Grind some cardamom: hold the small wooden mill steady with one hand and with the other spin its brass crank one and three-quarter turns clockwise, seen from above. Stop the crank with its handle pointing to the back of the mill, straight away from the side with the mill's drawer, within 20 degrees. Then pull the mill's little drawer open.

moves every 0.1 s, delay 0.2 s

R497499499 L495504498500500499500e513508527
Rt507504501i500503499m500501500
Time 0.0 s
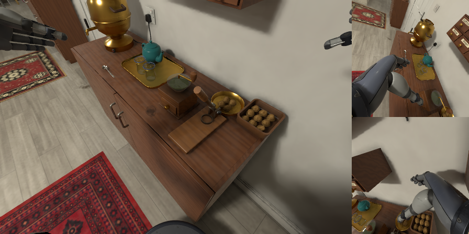C551 R580532331450554568571481567096t515488623i521606624m504606625r487607622l472604602e621578262 L428538347568553550568480429096t515512623i521394624m504394625r487393622l472396602e360565265

Rt537527501i501509496m500509499r500504499
Rt557557487i503525486m500522495r499513495l497504497 L494505499
R497499500t549581466i505530479m500538483r497528485l494509493
Rt509586453i504527478m500535479r496530480l490516486
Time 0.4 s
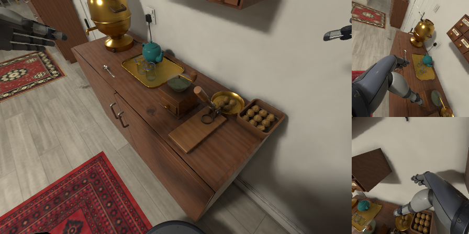C551 R579532331450554568571481567088t553514623i522616620m504617624r487612620l471605602e621578262 L427539347569552550567479429096t515512623i521394624m504394625r487393622l472396602e361567266

Rt486560464l491516485
Rt480531481i501505495r498509492l495508492
Rt489509495i499500500m501500500l498502497
Rt495494506i493477517m500474518r500489509l499499501
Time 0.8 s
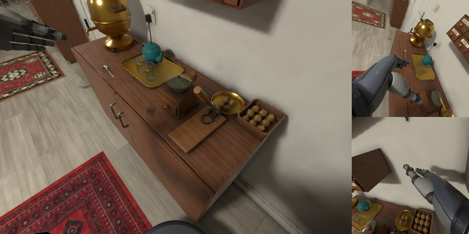C551 R579532331450553568571481567030t563600576i526639602m504652604r483642600l462620590e621578262 L427539347569552550567479429096t515512623i521394624m504394625r487393622l472396602e361567266

Rt493478513i490443526m500427519r502446521l502476513
Rt483464512i494423518m501401483r506408496l510438506 L495504497
Rt471457501i498440505m502426453r507417456l515426476
Rt473464494i500469497m502468458r503456448l511451456
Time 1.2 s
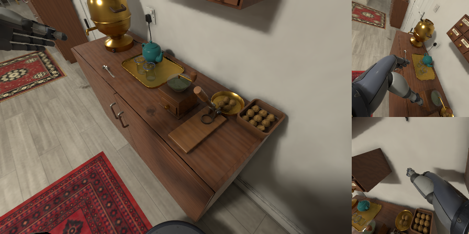C551 R579532331450553568571481568000t550581588i516584629m504575620r487584619l466588605e621578262 L427539347569552550567479429096t515512623i521394624m504394625r487393622l472396602e361567266

Rt482478494i500491498
Rt492491498i500496499m500499493l503499486
Rt495498497i501496499r500500497l501500496 Lt500499500i500501500m500501500r500501500
R491501502500499498500t497498498i501496499m500500497 L497507499501501501500t500491501i500509501m500509500r500509500l500507504
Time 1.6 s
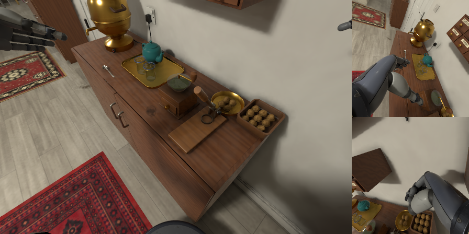C551 R579532331450553568571481567000t524546583i517552626m506544577r490540567l477539561e621578262 L427539347569552550567479429096t515512623i521394624m504394625r487393622l472396602e361567266

R483505506500498496500 L500512500503502503500t500488501i500513501m500512500r500512500l500509505
R473510512500496493500t499499499 L504518501506504506500t500485501i500514501m500512500r500512500l501509504
R464514516500495490500 L506522503509506509500t500487500i500512500m500512500r500512500l501510504
R458517518500494488500 L508525503510507510500t500488500i500511500m500512500r500512500l500508502
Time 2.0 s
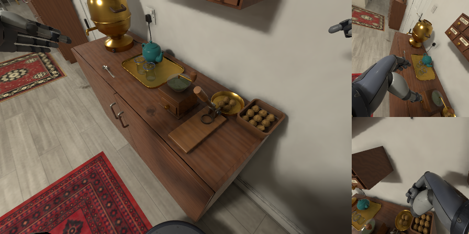C551 R574535334451556567568477570000t521544581i517548625m506544574r490540566l478539560e619578265 L430542348568554550566486426078t515500624i521408626m504405625r488405622l472404607e361568265

R455518519500494487500 L509526503511507510500t500487500i500511500m500512500r500512500l500513501
R455520520500494487500 L510525503512507511500t500495500i500505500m500511500r500510500l500511500e509515513
R455521520499493487500 L510525503512507511500t500497500i500505500m500505500r500505500l500505500e509515514
R456521520499493486500 L510526503511508511500t500498500m500503500r500503500l500502500e510519515
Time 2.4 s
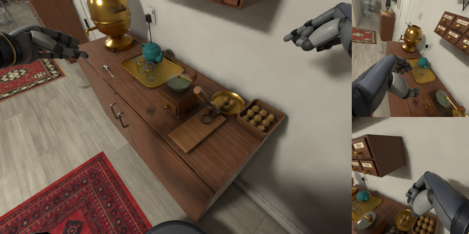C551 R557543342457565563556465575000t521544581i518548625m506544574r490540566l478539560e612579277 L436552351564557552557510419050t515485624i521421626m504420625r488420622l473419609e361571261

R456521521499493486500 L510527504511508510500t500498500e513524517
R457521522499492486500 L510527505512509510500t500488498i500506499m500504499
R460521522499492486500 L511527506512509510500t500497500i500503500m500501500
R463520522498491486500 L512528507511509509500t500501500i500499500
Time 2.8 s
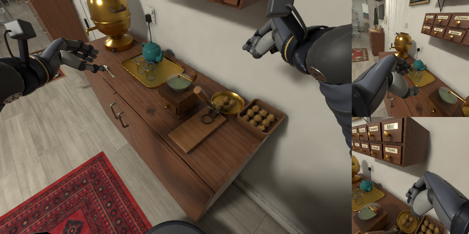C551 R539552352465575557539456581000t521544581i518548625m506544574r490540566l478539560e601580288 L444562353561558553542533416042t515481624i521425625m504424625r488423622l473421609e361575259

R466520523497490486500 L513529508511510508500
R469519523497490486500 L513530509511511508500
R472518522497491487500 L513530509511511508500
R475518522496491487500 L512530510511512508500
